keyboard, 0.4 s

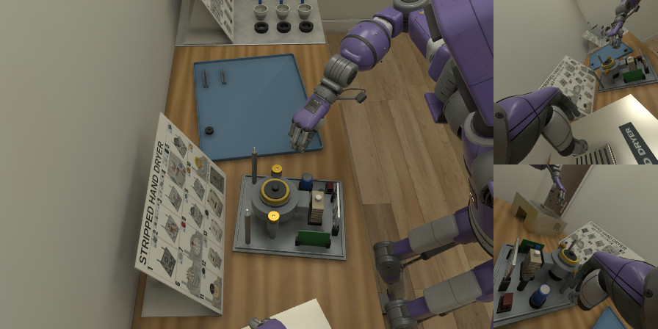R 141 895 788, -18 97 -19, -68 -26 -69, 4, tips 15 39 122, 23 58 124, 6 58 124, -10 40 65. L 34 800 226, -9 99 11, 53 14 -84, 46, tips 15 -16 124, 24 -77 125, 6 -77 125, -10 -40 66. Base. Camera 1027, -1 78 63, 100 1 0

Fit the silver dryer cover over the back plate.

R> z8 L> d4 f11 s37 k5 e9 l4 z13 thumb 0 2 0 index 0 -3 0 middle 0 -3 0
